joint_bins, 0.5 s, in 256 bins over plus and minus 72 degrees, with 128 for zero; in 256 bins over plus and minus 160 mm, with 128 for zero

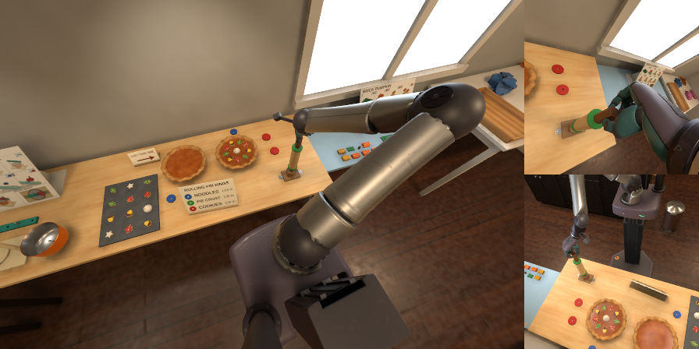R joints 76 52 60 115 70 -44 -83, 479 -252 318, 0 0 -100, 71 -70 0, 10, tips 15 29 124, 16 65 125, 6 44 73, -10 40 65, -21 39 59. Torso joints 933. Base. Camera 4 126 983, 47 -20 -86, -39 -92 0

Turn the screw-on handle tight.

100 135 123 106 163 72 187 0 129 134 127 129 124 127 128 128 125 128 128 125 128 128 125 128 128 128 128
